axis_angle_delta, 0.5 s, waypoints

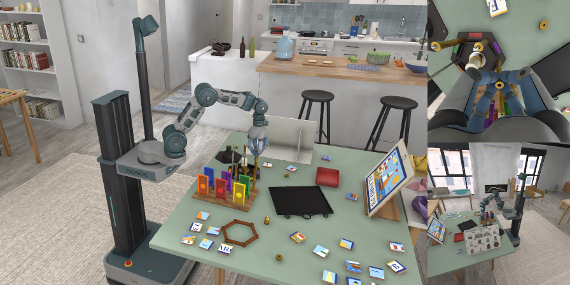R 579 222 965, 1 -1 -100, 52 -85 1, 9, tips 0 -13 157, 14 0 157, 0 15 157, -13 0 157. Base. Camera 950 -1283 1801, -34 82 -45, 92 38 0

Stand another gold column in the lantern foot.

position: 0.1 0.0 -2.9; rotation: 0.83 -0.55 0.03 0.4; gripper: 0.7; thumb: 0.0 -0.1 0.0; index: 0.1 0.0 0.0; middle: 0.0 0.1 0.0; ring: -0.1 0.0 0.0
base: 0.0 0.0 0.0
